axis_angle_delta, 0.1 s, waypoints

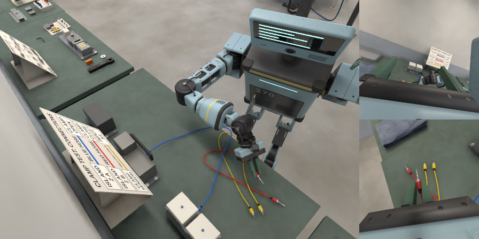R 524 66 118, 37 56 -74, 84 -55 1, 13. L 284 262 523, 92 -37 -7, -36 -92 17, 110. Base. Camera 1072 82 1025, -53 -37 -76, -53 85 -4

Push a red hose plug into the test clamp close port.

right position: 1.9 -11.4 2.2; rotation: -0.02 0.00 -1.00 20.6; gripper: 0.0
left position: 0.0 0.0 0.0; rotation: 0.29 0.25 0.93 0.1
base: 0.0 0.0 0.0
